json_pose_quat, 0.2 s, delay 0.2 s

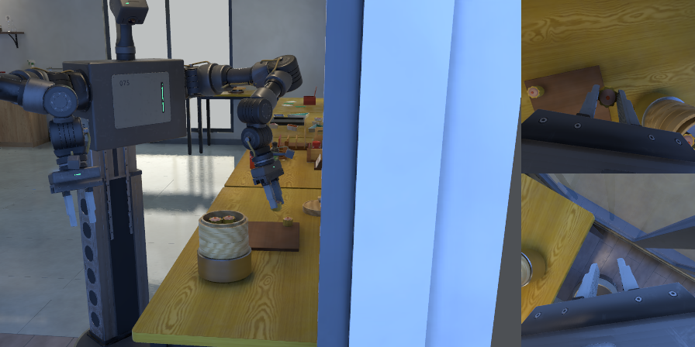R 461 -401 967, 29 -5 -95, -17 -99 0, 34. L 568 166 901, 32 8 -94, 25 -97 0, 32. Camera 1577 -948 1382, -67 70 -25, 72 69 0
{"right": {"position": [0.461, -0.401, 0.967], "rotation": [0.014, 0.985, -0.085, 0.150], "gripper": 0.034}, "left": {"position": [0.568, 0.166, 0.901], "rotation": [0.021, -0.978, -0.127, -0.165], "gripper": 0.032}}

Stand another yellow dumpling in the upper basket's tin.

{"right": {"position": [0.461, -0.401, 0.968], "rotation": [0.014, 0.985, -0.086, 0.151]}, "left": {"position": [0.577, 0.070, 0.945], "rotation": [0.020, -0.978, -0.123, -0.165], "gripper": 0.031}}
